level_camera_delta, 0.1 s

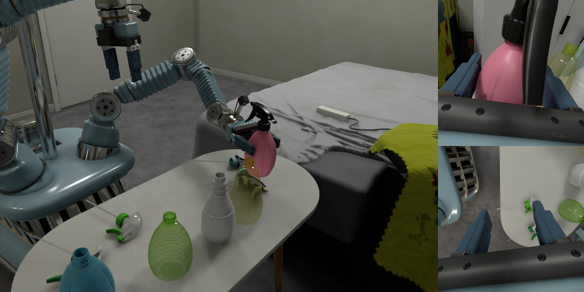R -222 230 828, 11 99 -2, 88 -10 -47, 61. L 143 419 848, 54 4 -84, -84 1 -54, 81. Camera 571, 2 45 89, 100 -4 0

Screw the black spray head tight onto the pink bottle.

R500500500500500500500 L559504502499481499495
